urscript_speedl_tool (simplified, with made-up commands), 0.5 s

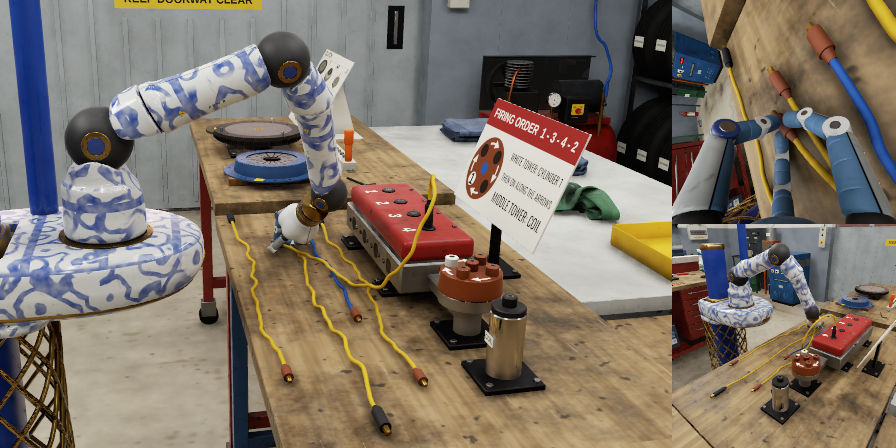R -113 604 1690, -43 65 63, 36 76 -54, 11, tips 0 -13 143, 13 0 142, -13 5 143. Base. Camera 1437, 1 31 95, 100 -2 0

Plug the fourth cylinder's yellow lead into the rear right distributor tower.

speedl(in_tool([-0.037, -0.029, -0.025, 0.00, 0.00, 0.00]), a=5)
rq_move(255)
set_thumb([0.000, 0.002, 0.001])
set_index([-0.005, -0.003, -0.001])
set_middle([0.005, -0.003, 0.000])
set_base([0.000, 0.000, 0.000])
